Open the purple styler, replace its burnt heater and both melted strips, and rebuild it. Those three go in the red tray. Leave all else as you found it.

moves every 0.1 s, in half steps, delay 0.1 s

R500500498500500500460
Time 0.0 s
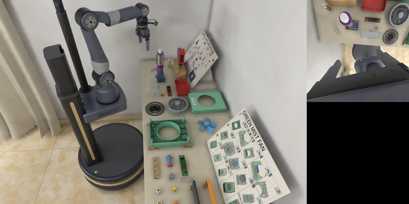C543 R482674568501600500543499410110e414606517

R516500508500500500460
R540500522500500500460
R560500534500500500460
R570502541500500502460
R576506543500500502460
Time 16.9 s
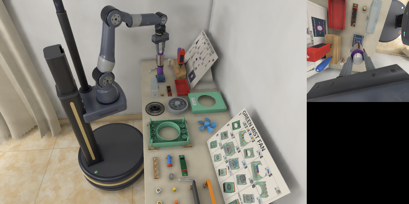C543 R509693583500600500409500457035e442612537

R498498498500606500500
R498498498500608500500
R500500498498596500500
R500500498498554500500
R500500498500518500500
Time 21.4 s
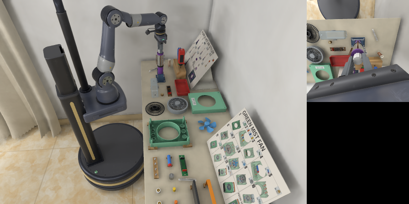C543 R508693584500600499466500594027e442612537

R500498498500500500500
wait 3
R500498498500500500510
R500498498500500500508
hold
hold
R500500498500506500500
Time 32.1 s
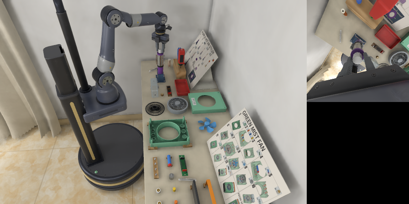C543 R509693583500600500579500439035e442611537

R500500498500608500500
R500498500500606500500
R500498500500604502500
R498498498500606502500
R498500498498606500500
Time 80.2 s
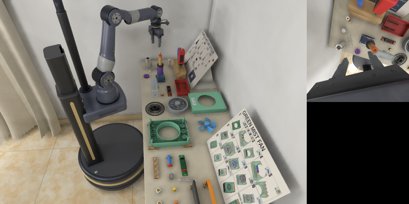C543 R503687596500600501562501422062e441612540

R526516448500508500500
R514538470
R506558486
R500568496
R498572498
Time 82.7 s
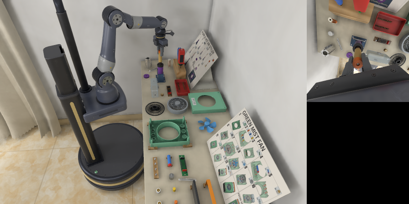C543 R509697584500600500558500418025e443612538

R500410500
R500412500
R498420498
R494438496500502500500
R486460492500504500500
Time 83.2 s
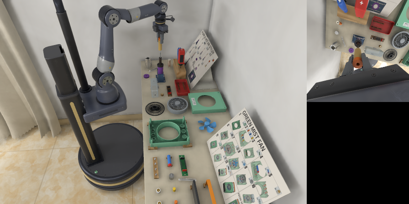C543 R509674584500600500557500418025e439611535

R474490486500508500500
R460524478500516500500
R452552474500524500500
R450572474500532500500
R450582476500540500500
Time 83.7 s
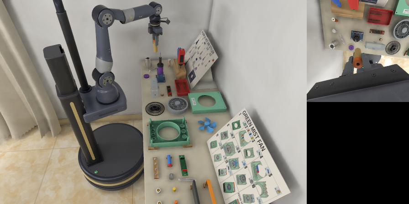C543 R499679579500600500544500410025e432608530

R454586478500546500500
R460586478500548500500
R464590480500548500500
R470590484500544500500
R472594486500542502500
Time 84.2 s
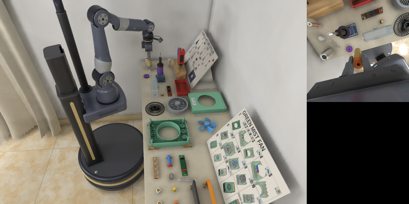C543 R488703574500600500502500400025e427607527

R480592488500534500500
R486596490500526500500
R492594494500516500500
R496586498
R498568498
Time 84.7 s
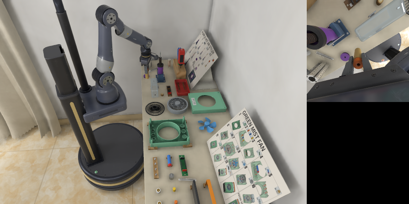C543 R484730572500600500477500403025e436610534

R500546498
R502524498
R500508498
hold
hold
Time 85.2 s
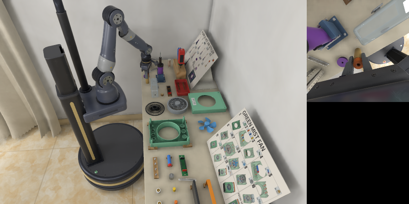C543 R484739572500600500477500403025e443613540

hold
R500500500500502500515
hold
R500500500500500500500
hold
hold
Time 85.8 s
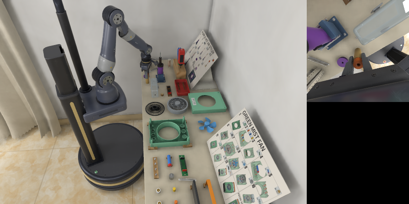C543 R483739572500600500477500403025e443613540

hold
hold
hold
R500476498
R500436498
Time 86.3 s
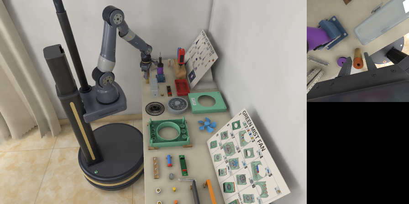C543 R483739572500600500477500403040e443613540

R502416504496502488500
R510418514492506470500
R516434522488508456500
R522446526484510446500
R524456530480512442500
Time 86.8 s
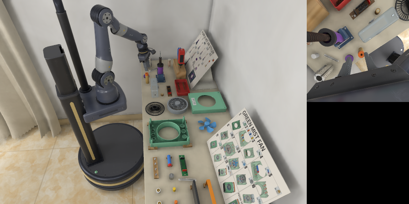C543 R486720575520598494473500404040e429608532

R526456532479514438500
R532454534477514436500
R540452540475512434500
R544464536478510444500
R546484520484508460500
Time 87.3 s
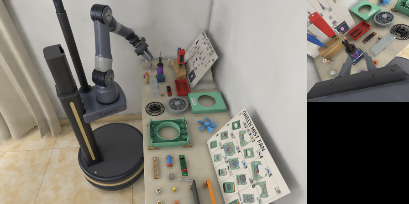C543 R494707585568567471462499408040e428611544

R538496506490506476500
hold
hold
R500500496
hold
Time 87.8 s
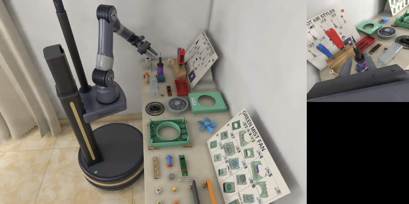C543 R501705588578550463458500409040e432615555

hold
hold
R500500496
hold
R502500496
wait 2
R520514492500500500496
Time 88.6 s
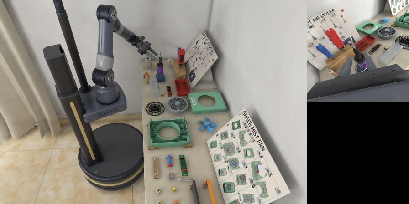C543 R501705587578550463458500409040e432615555

R538526486
R536524484
R524514486
R512506492
hold
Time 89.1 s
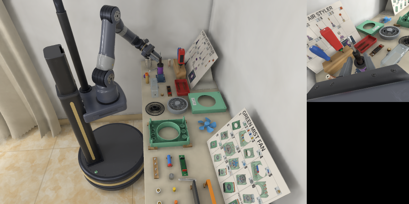C543 R508710585578550463457500410036e436617557

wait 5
R500498500
hold
hold
hold
R500498498500500500477
hold
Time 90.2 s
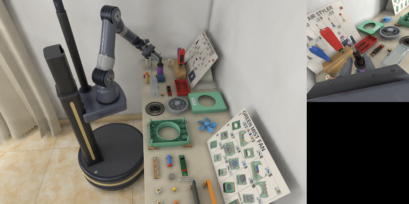C543 R508710585578550463458500409036e437617557

hold
hold
hold
R500500498
R500484498
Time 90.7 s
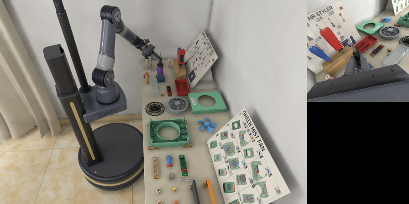C543 R508710585578550463458500409017e437617557

R500454498
R500426498
R500412498
R500408498
R500410498
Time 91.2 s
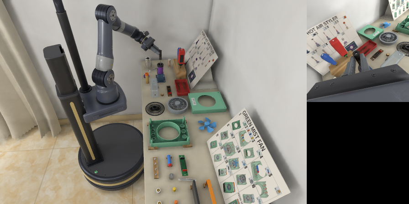C543 R508694585578550463458500409017e432612548

R500412500
R500420500
R506440492502500502500
R516468480502504504500
R530502464506510512500
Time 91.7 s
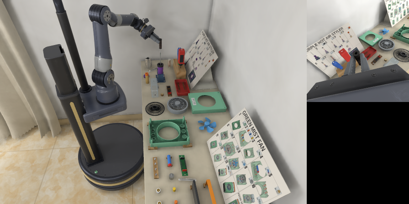C543 R509673583578551463457500410017e427609538

R544534448512516522500
R549558436520524532500
R547572434526532540500
R544574440534538542500
R542578446542542546500
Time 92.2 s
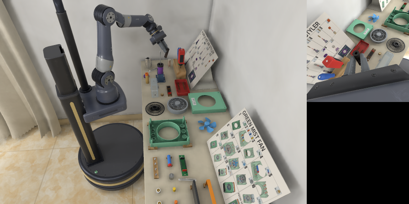C543 R521687568550576460438500422017e433610537

R538576452546542544500
R538574454550544542500
R536570460554542536500
R540574462558544532500
R542576462558542526500
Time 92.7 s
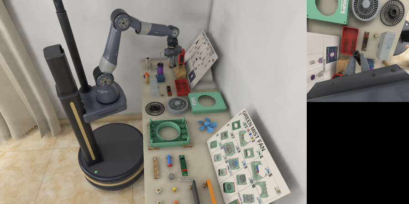C543 R532708555504600493411500454017e454615534

R544576462558540520500
R548578462556538514500
R546578464546532510500
R538578468536526506500
R528570476524518502500
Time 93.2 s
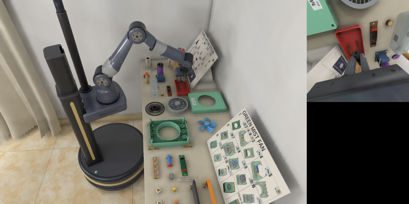C543 R545730545494591542401500487017e476628521

R514548486514510500500
R504520496
hold
hold
hold
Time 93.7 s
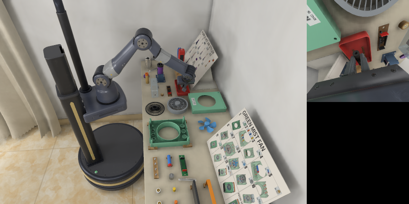C543 R548739542497587550400500493017e484635516

hold
hold
R496498502
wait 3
R498532498
R498562498
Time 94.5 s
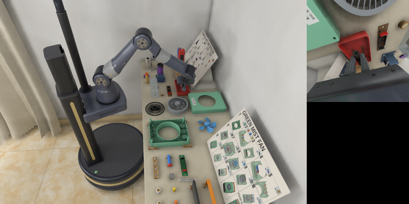C543 R547740543497587550400500493017e483635517

R500550498
R498524498
R498510498
hold
hold
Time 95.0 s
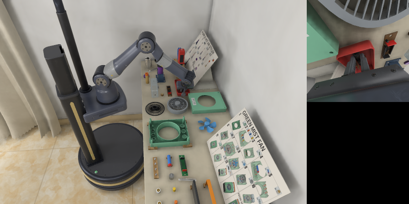C543 R547749542497587550400500493017e488640516

R498500500500500500510
R498500500500500500509
hold
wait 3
R500478488
R502444470
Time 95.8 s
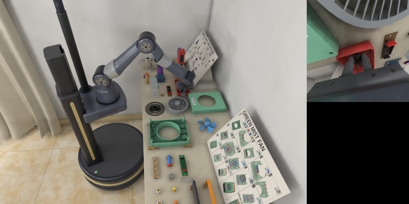C543 R547750542496587550400500493026e488640516

R500424466
R492420480498496500500
R480416492496492500500
R468408500496488500500
R454410504496484498500
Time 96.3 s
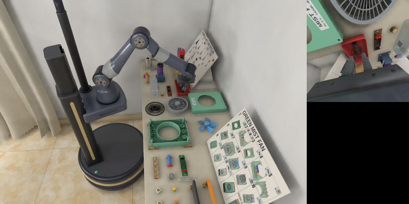C543 R546730537495587548400500490026e479631514

R444414508494482498500
R436418515492480500500
R428422523492478500500
R426430529492476498500
R424432535490474496500
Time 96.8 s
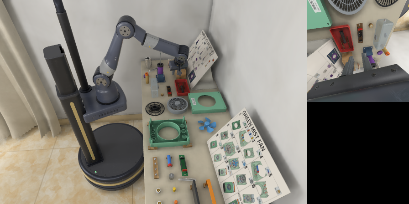C543 R530707540489590541404500473026e460617518

R424440539490472496500
R426444547490470498500
R428448557490470496500
R437454565492470494500
R443460572492468494500
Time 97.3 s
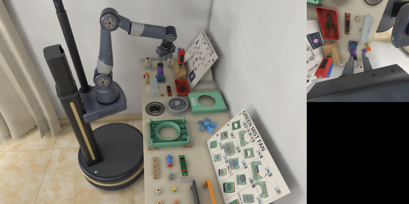C543 R510691552484594529414500449026e440609523

R453468582490468494500
R467478590492468494500
R483488596492468492500
R499500598492468492500
R513512598494468492500
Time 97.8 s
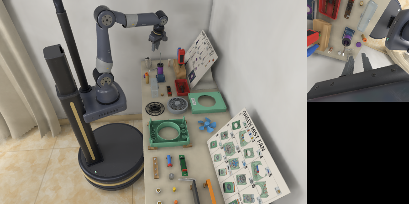C543 R499683576484598514433500425026e435609529

R527522596496470492500
R537530590496472490500
R545540586496472490500
R549546580498472490500
R551554572500474490500
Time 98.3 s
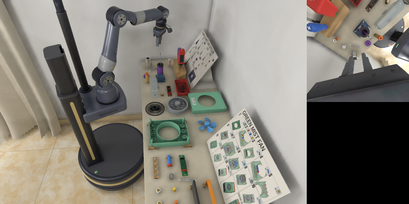C543 R507690602489599504457499410026e449616546

R553562566500476490500
R552568556498480492500
R550576548500482492500
R544584540500484492500
R534588530500486494500
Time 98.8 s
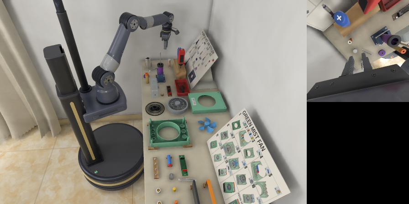C543 R521708620496600500478500402026e462631562

R524584518500490496500
R512566506502494496500
R504538500
R502514496
hold
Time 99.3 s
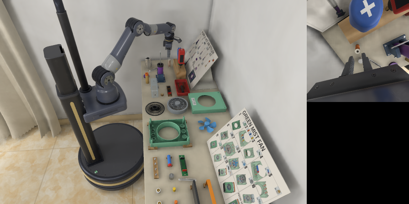C543 R526727625500600500487500401026e468641569

R500498498
hold
R502510498500500500506
R508530496
R508542496
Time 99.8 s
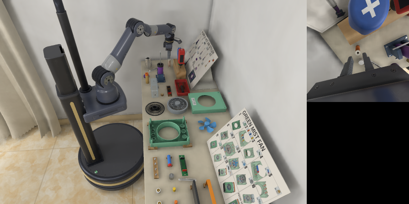C543 R527730625500600500487500401032e469642569

R504542496
R500536498
R500530498
R498520498
hold
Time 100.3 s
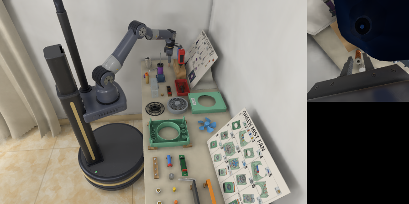C543 R528741624500600500487500401032e472646571

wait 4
R500498496
hold
hold
hold
R500498498500500500481
hold
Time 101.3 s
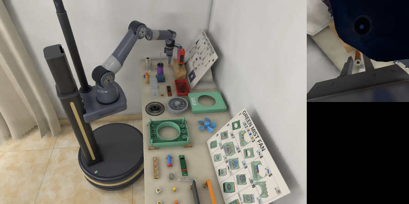C543 R528741624500600500487500401032e472647571

hold
hold
hold
hold
R498474498
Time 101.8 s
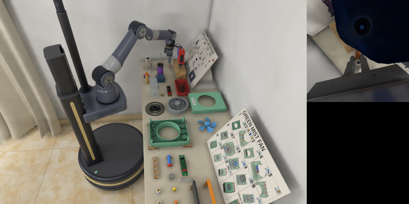C543 R528741624500600500487500401017e472647571

R498432498
R488410496500498500500
R472416494500492500500
R454422492500486500500
R440420486500482500500
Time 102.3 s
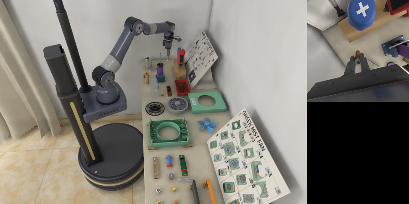C543 R524723624500600500491500400017e467639568

R434418479500476500500
R436418471500470500500
R442418464500468502500
R446414456500466502500
R458416450500466500500
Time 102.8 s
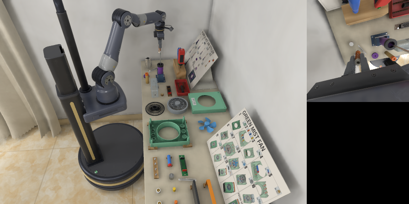C543 R507701617500600501517501401017e452623558

R468414440500464500500
R481418430500466502500
R495424424500468502500
R511432418498472500500
R527444416498476500500
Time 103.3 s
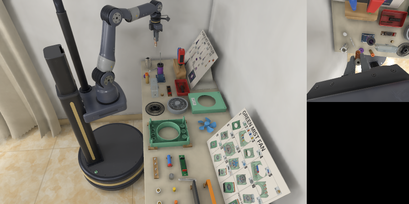C543 R502679599500600501547501412017e441612542

R533466424500482500500
R532494442500490500500
R524514462498494500500
R510526484
R502524496
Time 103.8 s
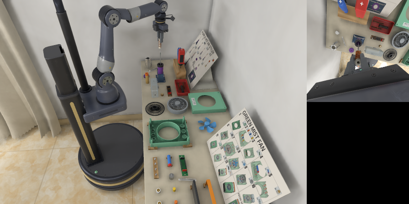C543 R509675584500600500558500418017e440611535

hold
hold
hold
R500504500
R500510500
R500518500
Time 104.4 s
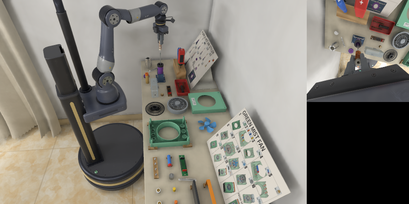C543 R509678584500600500558500418017e440611536

R500526498
R498536498
R498542498
R500546498
R500546498
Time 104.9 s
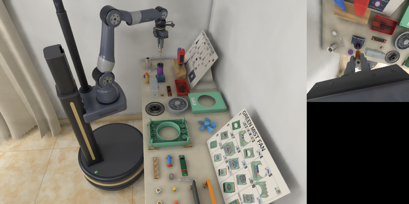C543 R509686584500600500558500418017e441611536

R498544498
R498546498
R500548498
R500546498
R500544498
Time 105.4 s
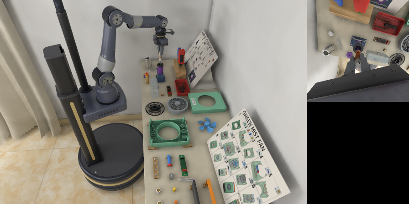C543 R509700584500600500558500418017e444612538

R498544498
R500534498
R500524498
R498512498
hold
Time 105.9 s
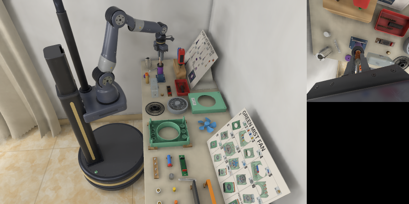C543 R509710584500600500558500418017e447614540

hold
R500498498500500500515
hold
hold
hold
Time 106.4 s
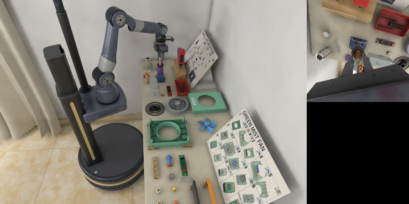C543 R509711584500600500558500418032e447614541

R498494498
R498462498
R500424500
R500402500
R498398498
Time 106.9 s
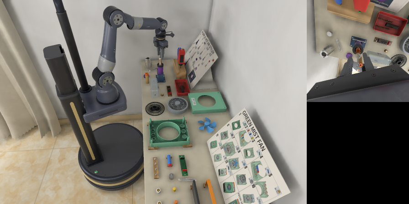C543 R509699584500600500558500418032e444613539

R490424494500496500500
R480460488500490500500
R464502480500480500500
R452532476500468500500
R444552472500452500500
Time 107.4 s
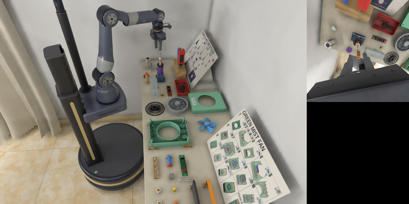C543 R503688581500600500566500425032e437610534

R442566470502440500500
R446572472502436500500
R450576474500434500500
R456582476500438500500
R462582480500448500500
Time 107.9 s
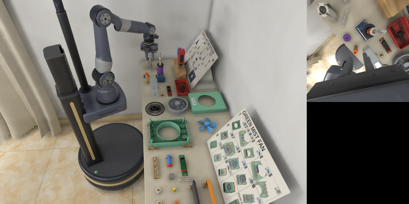C543 R489708574500600500597500474032e430608529

R472572486500464500500
R484558490500478500500
R494532494500490500500
R498510498500496500500
hold
